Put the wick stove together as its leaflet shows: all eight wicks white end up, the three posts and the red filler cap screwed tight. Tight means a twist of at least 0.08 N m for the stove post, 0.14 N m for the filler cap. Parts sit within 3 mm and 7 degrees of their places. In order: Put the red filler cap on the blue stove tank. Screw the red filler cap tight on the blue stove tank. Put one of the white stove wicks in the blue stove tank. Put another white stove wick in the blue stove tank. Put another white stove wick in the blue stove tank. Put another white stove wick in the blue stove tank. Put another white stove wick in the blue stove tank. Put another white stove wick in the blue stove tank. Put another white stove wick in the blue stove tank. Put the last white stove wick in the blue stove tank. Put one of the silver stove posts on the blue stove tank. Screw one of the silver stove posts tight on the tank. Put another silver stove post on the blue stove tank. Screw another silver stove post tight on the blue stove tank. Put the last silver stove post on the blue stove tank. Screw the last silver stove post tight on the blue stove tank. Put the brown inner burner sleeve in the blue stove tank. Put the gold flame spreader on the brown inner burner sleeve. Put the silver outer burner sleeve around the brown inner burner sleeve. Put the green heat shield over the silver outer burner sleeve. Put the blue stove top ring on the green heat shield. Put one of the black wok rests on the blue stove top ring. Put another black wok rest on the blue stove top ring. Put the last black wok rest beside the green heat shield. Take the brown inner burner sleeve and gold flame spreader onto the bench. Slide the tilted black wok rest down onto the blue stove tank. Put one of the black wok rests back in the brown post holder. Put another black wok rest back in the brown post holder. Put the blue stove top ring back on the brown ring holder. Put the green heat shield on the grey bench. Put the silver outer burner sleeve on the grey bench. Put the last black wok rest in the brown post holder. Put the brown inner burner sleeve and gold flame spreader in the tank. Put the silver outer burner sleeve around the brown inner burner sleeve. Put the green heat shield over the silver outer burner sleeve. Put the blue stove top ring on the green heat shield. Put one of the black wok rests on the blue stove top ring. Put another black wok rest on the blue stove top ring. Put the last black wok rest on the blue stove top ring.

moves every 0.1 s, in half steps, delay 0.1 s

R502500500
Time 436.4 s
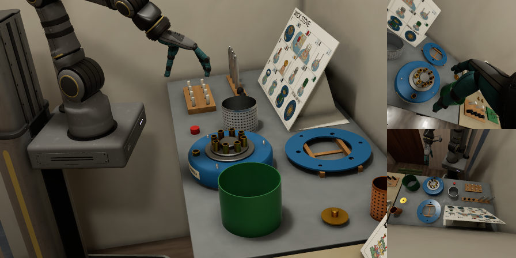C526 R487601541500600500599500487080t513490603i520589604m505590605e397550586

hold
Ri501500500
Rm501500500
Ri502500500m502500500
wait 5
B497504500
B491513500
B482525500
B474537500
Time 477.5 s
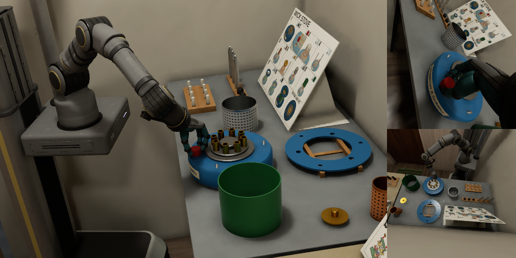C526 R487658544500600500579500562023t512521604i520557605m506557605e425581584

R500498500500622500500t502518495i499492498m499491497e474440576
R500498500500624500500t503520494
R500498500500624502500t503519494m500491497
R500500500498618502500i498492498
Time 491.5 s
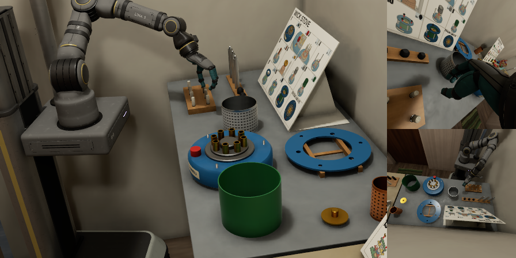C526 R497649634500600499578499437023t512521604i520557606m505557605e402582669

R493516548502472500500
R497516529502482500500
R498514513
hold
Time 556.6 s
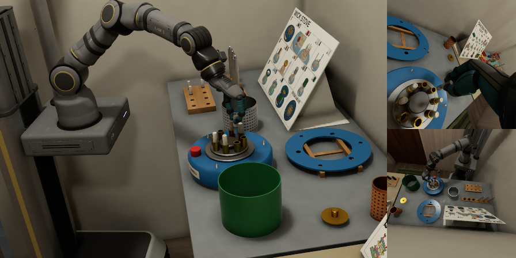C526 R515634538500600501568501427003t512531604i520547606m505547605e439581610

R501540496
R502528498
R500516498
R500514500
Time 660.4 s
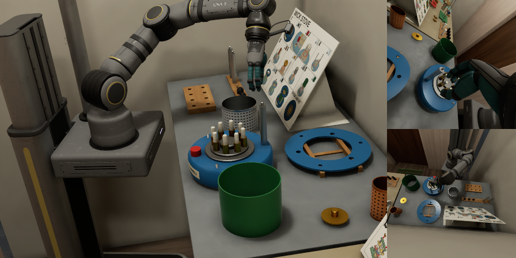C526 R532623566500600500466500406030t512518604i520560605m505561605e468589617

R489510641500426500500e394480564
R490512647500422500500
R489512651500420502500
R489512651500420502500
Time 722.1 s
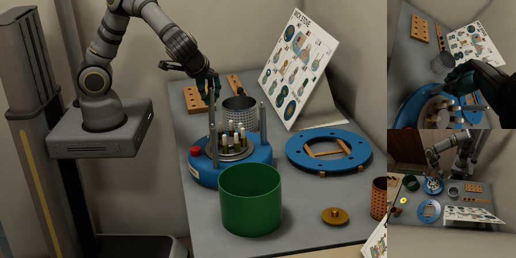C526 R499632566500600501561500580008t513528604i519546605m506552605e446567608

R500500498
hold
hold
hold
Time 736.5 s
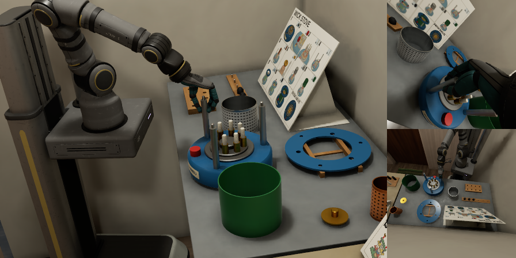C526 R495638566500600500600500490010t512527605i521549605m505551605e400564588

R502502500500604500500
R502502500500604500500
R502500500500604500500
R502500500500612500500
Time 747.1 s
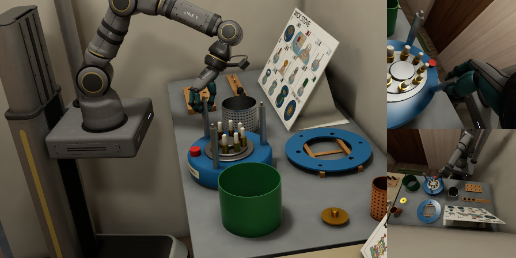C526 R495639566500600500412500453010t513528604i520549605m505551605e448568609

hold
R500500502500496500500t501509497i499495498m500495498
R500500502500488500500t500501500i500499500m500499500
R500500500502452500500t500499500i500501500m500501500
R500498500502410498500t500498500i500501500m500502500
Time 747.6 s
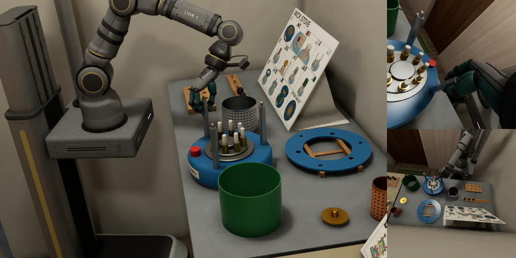C526 R495639566499600500413499450011t513527604i521550606m505551605e448568609

R500498500502378498500t500498500i499502500m500503500
R500498500500368498500t500497500i500502500m500503500
R500500500500368500500t500496500i500506499m500504500
R500500500500368500500t500497500i500505499
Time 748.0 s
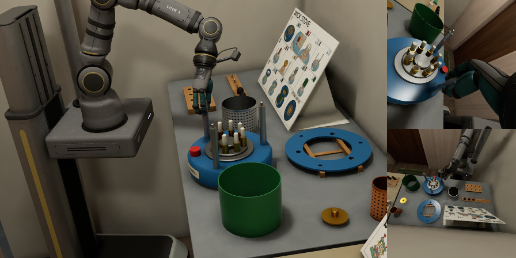C526 R495639566500600501466501406017t513524604i520553606m505555605e434562610

R500500502500370498500
R500498500500370498500
R500498500500374498500
R500498498500378498500e427504474
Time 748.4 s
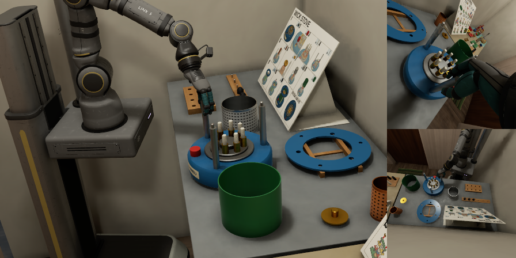C526 R495639567500600501544501410023t513522604i520557605m505557605e415558608

R500498498500384498500
R502496498500390498500e446518423
R501496496500392498500
R502498498502384498500
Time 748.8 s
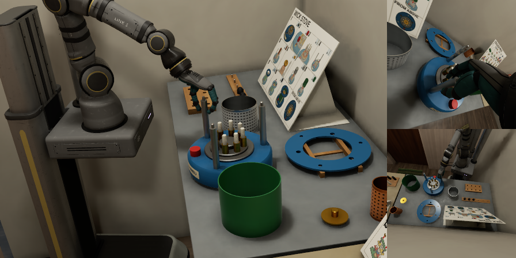C526 R495638567500600500591500460023t513522604i520558605m505557605e404559602

R502504498502392500500t500504500i500497500m500496500e458578339
R502508498502426502500
R502506500500466502500i500496500m500496500
Rt500503500i500496500m500495500
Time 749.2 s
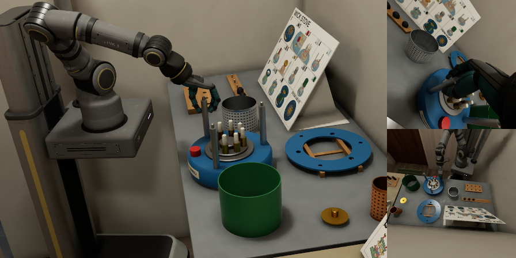C526 R495639566500600501599500515017t513524604i520555605m505554605e396571577

Rt500499500i500496500
Ri500496500m500495500
R502500500500500500500i500496500m500501500
Rt500499500i500496500m500501500
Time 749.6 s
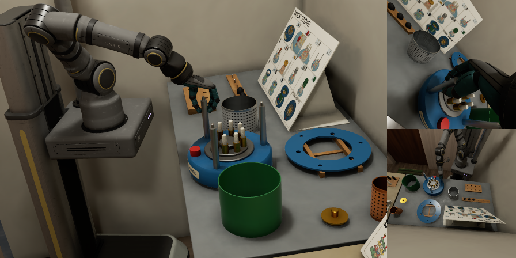C526 R495639566500600501599500517014t513523604i520551605m505551606e396571575

R500500498500516500500i500496500
R500496498500558500500t500502500i499500500m500499500
R500496498500596500500t501507499i499498499m500496499
R500500500500612500500t501511497i498496498m500494498
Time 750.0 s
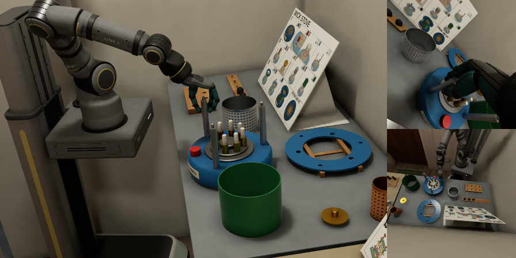C526 R495638566500600501600500498014t513524604i521550606m505551606e397569580

R500508502500610502500t501514496i498493497m500493497
R500510502500606502500t502514495i498492497m500492496
R500508500500608502500t502515495i498491497m499491496
R500506500500612500500t503515495
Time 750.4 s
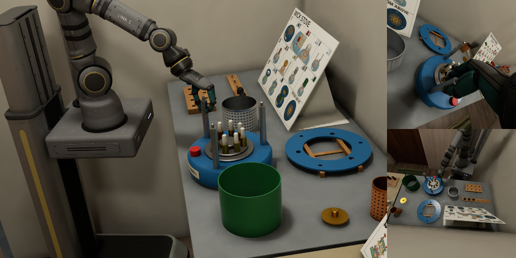C526 R495638566500600501577501436010t512527604i520549605m506551605e406559605

R502506500500622500500m499490496
R500504498500628500500
R500504500498632502500
R500504500498632502500
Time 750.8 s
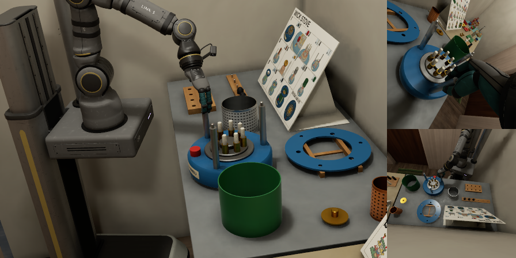C526 R495638566501600501514501401010t513527604i520549605m505550605e417558609

R500504500498632502500
R500504500500632502500e611538505
R500504502500632502500
R500504502500612502500
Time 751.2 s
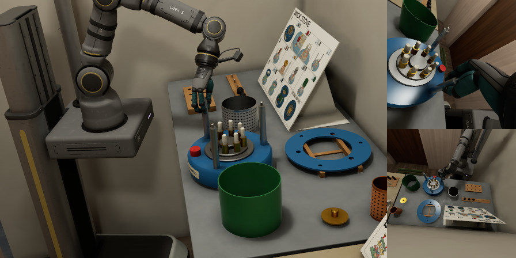C526 R495638566500600500438501421010t513527604i520549605m505550605e436563609

R503504504500568502500
R502504502500528500500t500515495m500492497
hold
hold
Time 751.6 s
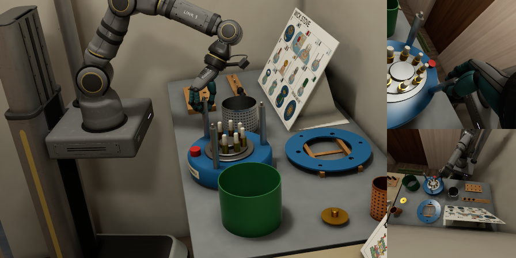C526 R495638566500600500412500452010t513527604i520549605m505550605e447568608

hold
R500504502502498500500t500509497i499495498m500495498
R500504502502490500500t500501500i500499500m500499500
R500504502502454500500t500499500i500501500m500501500
R502502502500412500500t500499500i500502500m500502500
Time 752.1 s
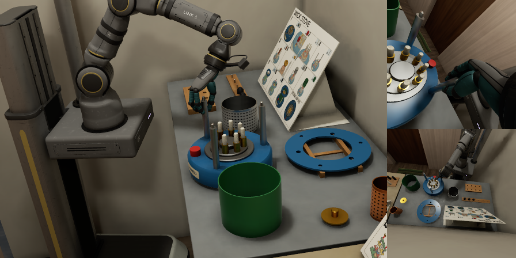C526 R495639566500600500414500450011t513525604i520550605m505550605e447568608

R502496502500380498500t500498500i500502500m500503500
R502496502500370498500t500498500i500502500m500503500
R500496502500368500500t500497500i500503500m500503500
R500498500500370500500t500499500
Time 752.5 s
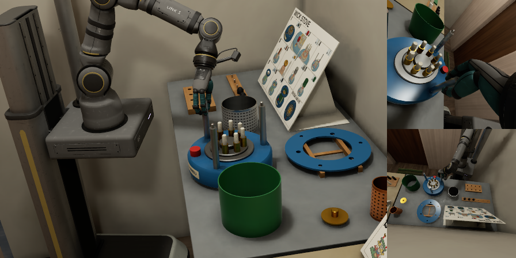C526 R495639566500600500466501406017t513524604i520553605m505553605e434562610

R500498500500370500500i500503500m500502500
R500498500500372498500i500503500m500502500
R500498500500374498500t500499500
R500496498502378498500
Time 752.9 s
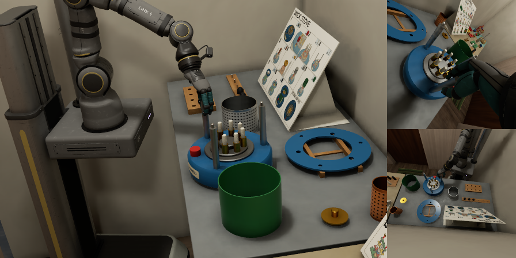C526 R495639567499600500544500410020t513523604i520556605m505556605e415558609

R501496496502384498500m501501500e442508454
R503494495500392498500
R503496495500392498500e447530386
R501498496500386498500
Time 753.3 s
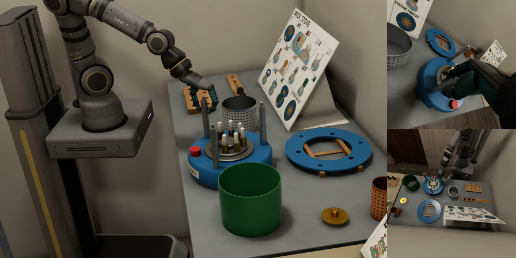C526 R495638567500600500591500460022t513522604i520557605m506557605e404559602

R502504498502392500500t500503501i500495500m500496500
R500508498502426502500
R502506500500464502500t500504500i500494500m500495500
Rt500505500i500494500m500495500
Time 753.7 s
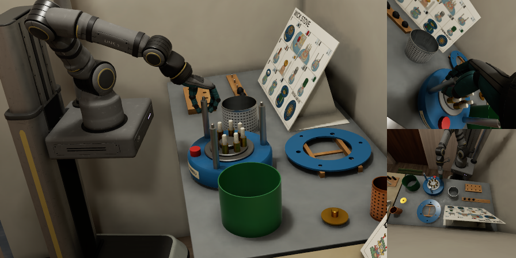C526 R495639566500600501599500515017t513524605i520553606m506554605e397569578

Rt500505500i500494500m500495500
Rt499500500i500494500m500495500
Rt500507498i499497499m500498499
Rt501514495i498494497m499495497
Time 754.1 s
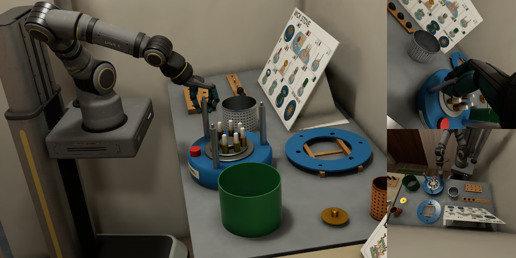C526 R495639566500600500598500517012t513524605i521549606m506550606e397570576

R500500500500518500500t502521492i498492496m499492495
R500496498500558500500
R502496498500596500500t502520493i498490496m500491496e531434637
R502498500500612500500t502519493
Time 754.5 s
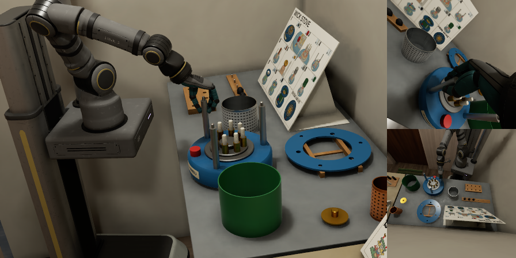C526 R495639566500600500600500498010t513527604i520549606m505551605e397568581

R502500500500610500500m499490496e551462624
R502502500500608500500
R502500500500608500500
R500500500500614500500
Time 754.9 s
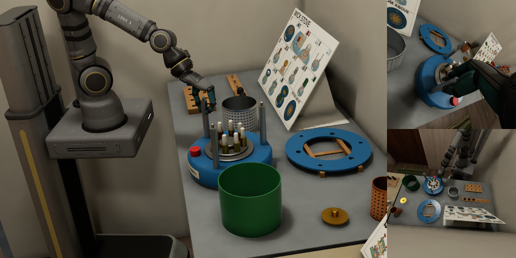C526 R495639566500600500577500436009t513527604i520549605m505550605e406559604

R500500500500620500500
R500500500500628500500
R500500500500632500500
R500500500500632500500
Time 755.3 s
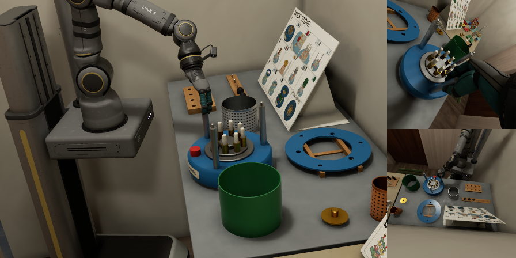C526 R495639566500600501514501401009t513527604i520549605m505550605e417559609

R500500500500632500500
R500500500500630500500
R500500500500630502500
R500500502500610502500
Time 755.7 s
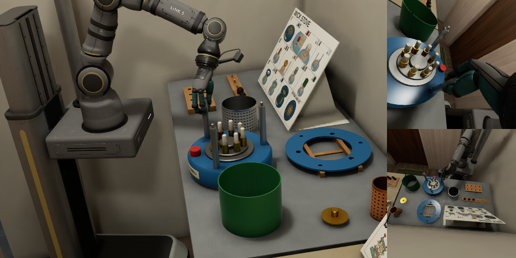C526 R495639566501600500438501422009t513527604i520549605m505550605e437563609

R500500502500568502500
R500500502500528500500
Rt501518493
hold
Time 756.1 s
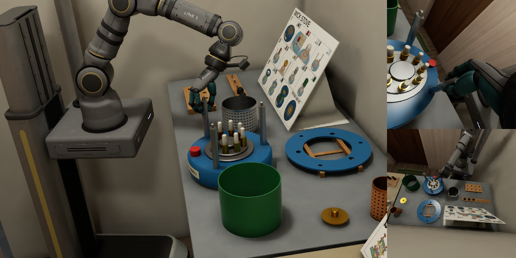C526 R495639566500600500412500453009t513527604i520549605m505550605e447569608

hold
Rt500510497i499494498m500494498
R500500502500488500500t500501500i500499500m500499500
R500500502500452500500t500499500i500501500m500501500
R500500502500410498500t500499500i500502500m500502500
R500500502502378498500t500498500m500502500
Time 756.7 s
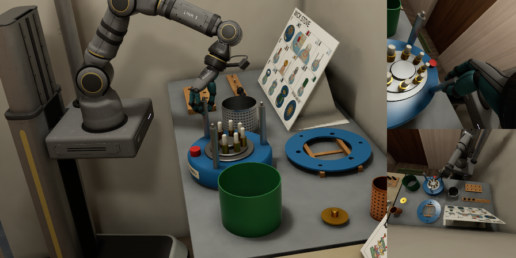C526 R495639566500600500416500446012t514526605i520550606m505551606e446568608

R500498500500368500500t500497500i499502500m500503500
R500498500500366500500t499495500i500506500m500505500
R500498500500368500500t499497500i499506499
R500498500500368498500i500504499m501502500
